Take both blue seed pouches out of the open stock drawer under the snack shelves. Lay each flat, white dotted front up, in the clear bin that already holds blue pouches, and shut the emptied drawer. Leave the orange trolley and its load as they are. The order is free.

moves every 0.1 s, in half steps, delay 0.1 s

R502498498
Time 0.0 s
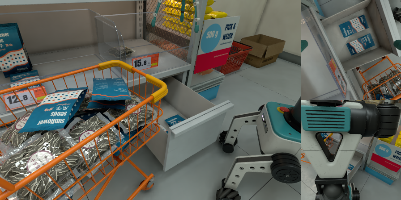C536 R528541442500600500466500406175t500404700i583548700m417548700e590489506

B501503499
B503510496
B505519492
B508529488
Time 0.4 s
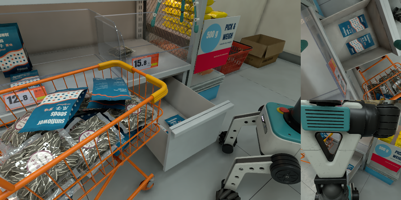C536 R527541441500600499465499406175t500404700i583548700m417548700e590489505

B511538484
B514546481
B516552479
B517557476
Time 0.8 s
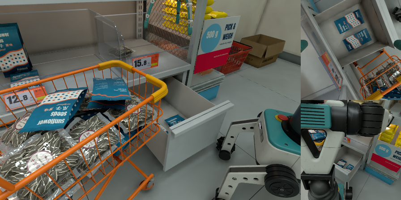C536 R520541433500600500460500408175t500404700i583548700m417548700e585489494

B518561474
B519564473
B520565473
B520565473
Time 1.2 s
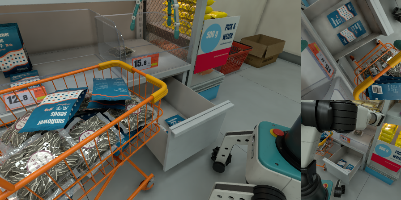C536 R508541421500600500453500412175t500404700i583548700m417548700e578489478

B520563474
B518560475
B517555477
B515550480
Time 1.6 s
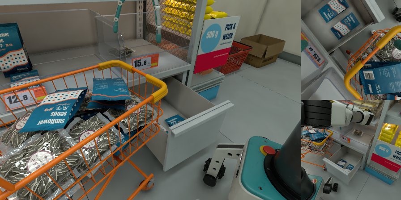C536 R495541410500600500446500416175t500404700i583548700m417548700e570489461

B513543483
B510535485
B507526489
B504516493
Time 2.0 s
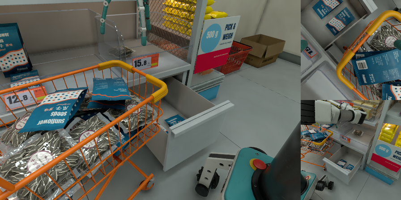C536 R485541403500600500442500418175t500404700i583548700m417548700e563489450

B502507497
hold
R502498502
hold
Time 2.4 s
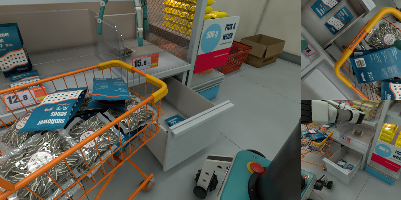C536 R484541403500600500441500419175t500404700i583548700m417548700e562489448

hold
hold
R519508508502506500500t500502500i498499500m502499500e523484514
R540522522502514500500t500508500i493496500m507496500e550480524
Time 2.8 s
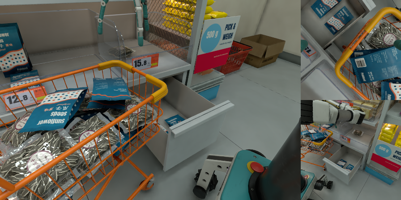C536 R484541403500600500441500419175t500404700i583548700m417548700e562489448

R570538542502524500500t500505501i498499501m502499501e587488528
R589550554502530498500t500509502i489494503m511494503e611502526
R600562561502534498500t500501500i499499500m501499500e624510519
R602572561502534498500t500502499
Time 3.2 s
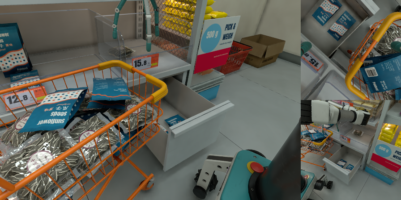C536 R495547410501600501431501427161t500413701i575543702m425543702e572487452

R593586554502532498500t500500499i501501498m499501498
R582600545502526498500t500503499i499499499m501499499
R563616532502518498500t500501500i499499500m501499500
R546626520502512500500t500513502i484491503m516491503
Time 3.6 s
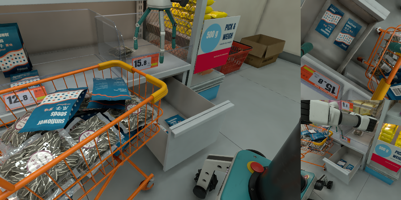C536 R510562419502600501420502440159t500415700i574543700m426543700e592489453

R529634509t500500499i499500500m501500500
R520638502t500505501i494497501m506497501
R514640499t500493499i508505498m492505498
R512640497500500500500
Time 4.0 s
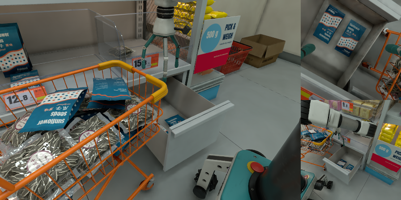C536 R515584421502600501418503443147t500419700i569540701m431540701e599497450

R510640497t500496499
R510640495i502501499m498501499
R510642495
R508642495
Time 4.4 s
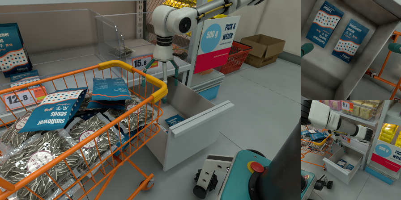C536 R516607420503600501418503443157t500415700i574543700m426543700e599506445

R508642495
R506640495e476558462
R505640493e472558458
R505640493e468560455
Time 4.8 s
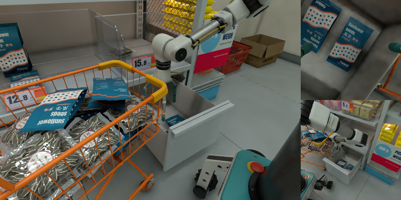C536 R517631420503600501418503443157t500415700i574543700m426543700e596516439

R505640493e465562447
R505636493e463562443
R504620496e463554445
R504596496e468544453
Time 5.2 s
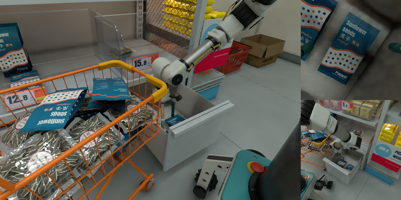C536 R518654419503600501418503443157t500415700i574543700m426543700e590526432

R502560498
hold
hold
hold
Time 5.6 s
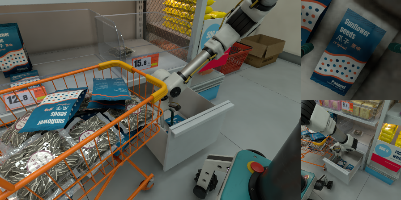C536 R518664419502600501418502443157t500415700i574543700m426543700e586531426

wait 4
R502494500
hold
hold
hold
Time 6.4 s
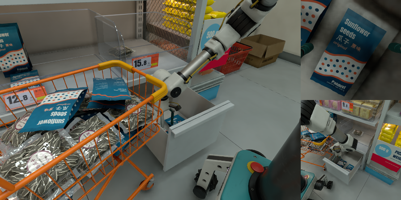C536 R519664419502600501418502443157t500415700i574543700m426543700e586531426

hold
R496514498
R494532497
R493552495
R494558497
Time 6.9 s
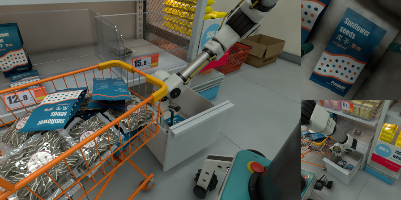C536 R518666419502600501418502443157t500415700i574543700m426543700e585532425

R496558498
R498554498
R500544498
R502534498
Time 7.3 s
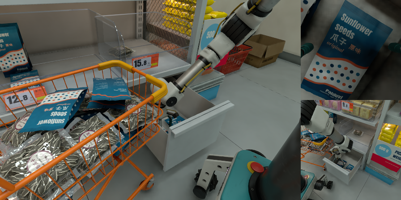C536 R517676418502600501418502443157t500415700i574543700m426543700e580537418

R502520500
hold
hold
Rt500503500i498499500m502499500
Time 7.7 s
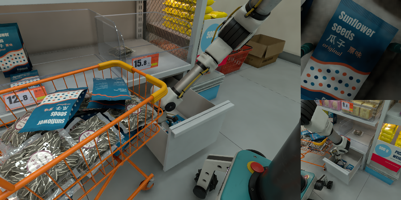C536 R517681418502600501418502443157t500415700i574543700m426543700e577539414

Rt500508500i493496500m507496500
Rt500512500i490494500m510494500
Rt500511500i490494500m510494500
Rt500512500i490494500m510494500
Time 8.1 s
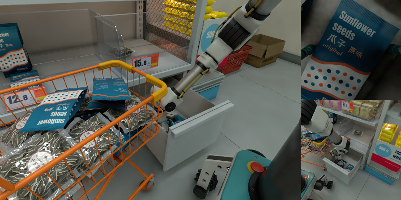C536 R517681418502600501418502443142t500423700i567539700m433539700e577539414

Rt500512500i489494500m511494500
Rt500504501i495497501m505497501
Rt500506501i494496501m506495501
Rt500506501i494495501m506495501
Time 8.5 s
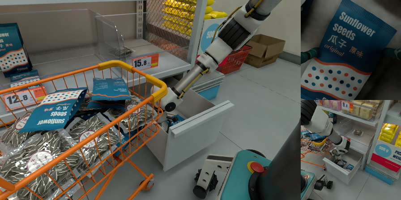C536 R517681418502600501418502443124t500431700i558535700m442535700e577539414

Rt500507500
R500498498
hold
Rt500505500
Ri496497500
Rm504497500
